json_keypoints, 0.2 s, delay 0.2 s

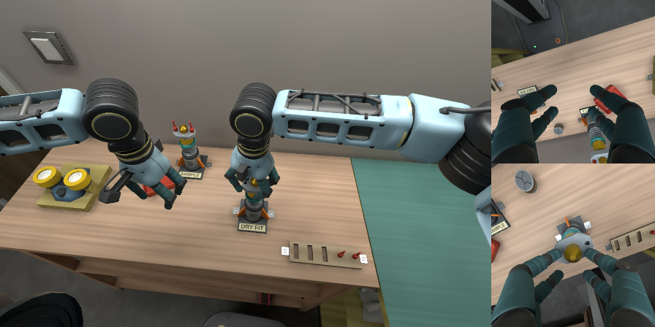R 411 43 1026, 0 0 -100, -35 -94 0, 32, tips 18 -24 131, 19 24 131, -19 23 131, -19 -23 131. L 346 232 1056, 0 0 -100, 23 97 0, 46, tips 19 31 131, 19 -31 131, -19 -31 131, -19 31 131. Base. Camera 128 13 1481, 60 9 -79, 15 -99 0
{"right": {"points": [410.7, 43.2, 1146.3, 419.8, 67.2, 1026.2, 401.8, 18.7, 1026.3], "thumb": [18.2, -24.0, 131.1], "index": [18.6, 24.0, 131.3], "middle": [-18.6, 22.9, 131.1], "ring": [-18.6, -23.0, 130.8]}, "left": {"points": [346.2, 232.1, 1175.7, 353.8, 263.8, 1055.6, 338.6, 199.9, 1055.7], "thumb": [18.7, 31.2, 130.8], "index": [18.6, -30.7, 130.5], "middle": [-18.6, -30.8, 130.6], "ring": [-18.6, 30.9, 130.5]}, "base": [0.0, 0.0, 0.000]}

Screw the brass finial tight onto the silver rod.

{"right": {"points": [410.7, 43.1, 1146.0, 417.3, 60.3, 1026.0, 404.3, 25.3, 1026.0], "thumb": [18.2, -16.6, 131.2], "index": [18.6, 15.6, 131.3], "middle": [-18.6, 16.0, 131.1], "ring": [-18.6, -17.5, 130.9]}, "left": {"points": [346.1, 231.8, 1175.7, 353.8, 263.5, 1055.7, 338.5, 199.7, 1055.7], "index": [18.6, -30.8, 130.6], "ring": [-18.6, 30.8, 130.6]}, "base": [-0.1, 0.0, 0.000]}
